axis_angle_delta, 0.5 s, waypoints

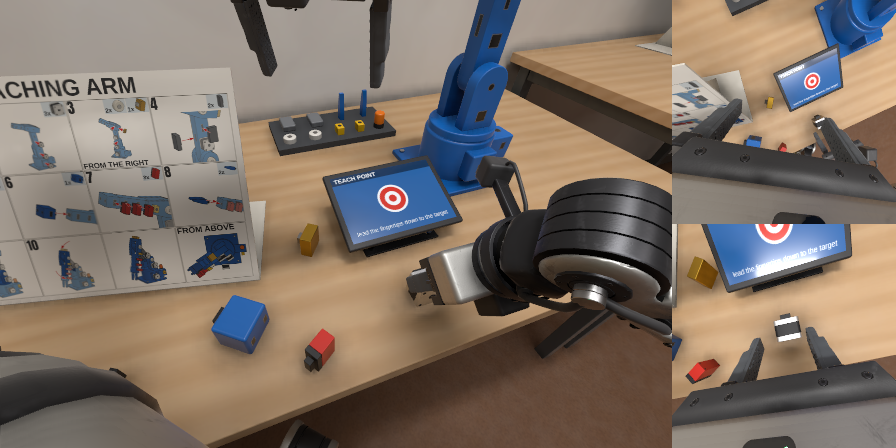R 371 8 77, 37 34 -87, 68 -73 0, 59. L 410 191 292, 31 3 -95, 13 -99 1, 110. Base. Head 25 45. Camera 114 34 395, 64 30 -71, 42 -91 0

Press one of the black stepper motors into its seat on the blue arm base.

right position: 0.6 -0.2 -1.0; rotation: -0.12 0.09 0.99 0.6
left position: 0.0 0.0 0.0
base: 0.0 0.0 0.0
